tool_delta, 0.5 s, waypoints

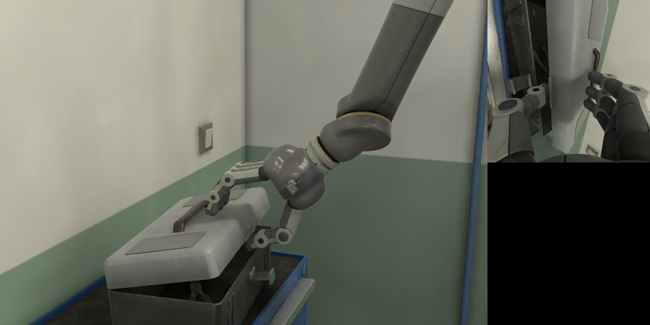R -11 351 1030, -73 66 20, -63 -75 17, 64, tips 0 -45 176, 30 43 178, 0 43 178, -30 43 178. Camera 526, 0 23 97, 100 0 0

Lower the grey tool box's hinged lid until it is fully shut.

R500487498500500500497t500503500i500499500m500499500r500499500
